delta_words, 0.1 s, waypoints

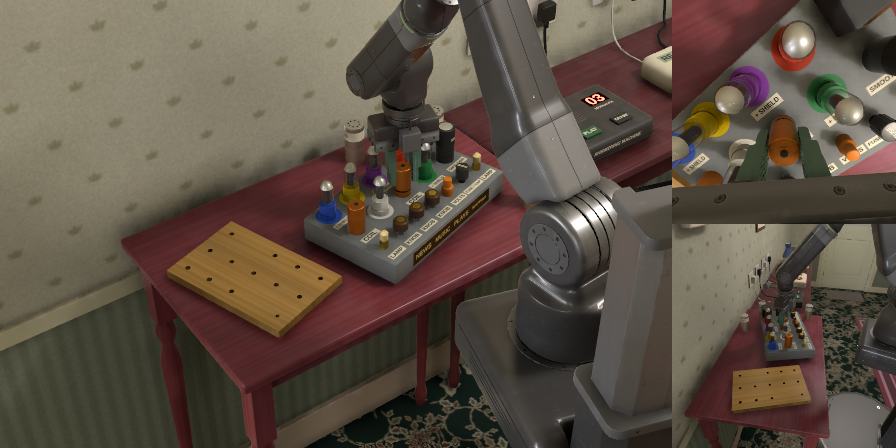R 79 1140 1534, 0 100 0, 96 0 29, 28. Camera 2025, -2 63 78, 100 3 0

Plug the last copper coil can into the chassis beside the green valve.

R down 7 cw 1 close 9
